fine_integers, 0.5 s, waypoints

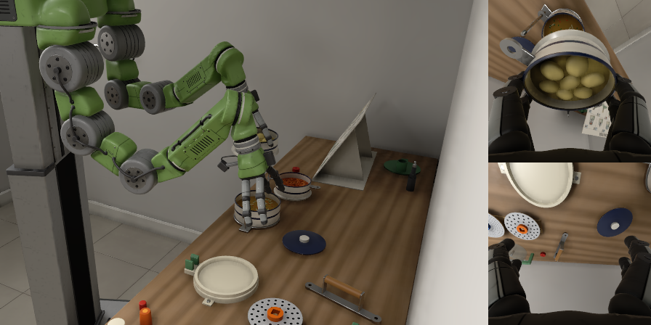R 569 -299 197, 33 -9 -94, 25 97 0, 126, tips 19 -88 137, 18 88 138, -18 88 138, -18 -88 138. L 530 -6 270, 35 17 -92, -39 92 2, 124, tips 19 70 147, 18 -69 148, -18 -69 148, -18 70 147. Base. Camera 546 -1272 724, -3 92 -39, 100 5 3
56885,-29943,19676,3540,27737,-678,12610,1882,-8801,13733,1842,8761,13778,-1842,8816,13770,-1842,-8824,13753,52995,-611,27044,-5435,27038,1347,12355,1853,7008,14733,1842,-6947,14771,-1842,-6903,14764,-1842,6964,14743,0,0,0

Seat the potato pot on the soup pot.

57678,-37562,16731,6116,27025,-1135,12610,1883,-8793,13737,1842,8865,13778,-1842,8869,13704,-1842,-8856,13708,52695,-1473,26799,-5173,27147,1252,10877,1738,3513,15237,2142,-1348,14971,-1642,-1499,14868,-1642,1370,14845,61,16,0
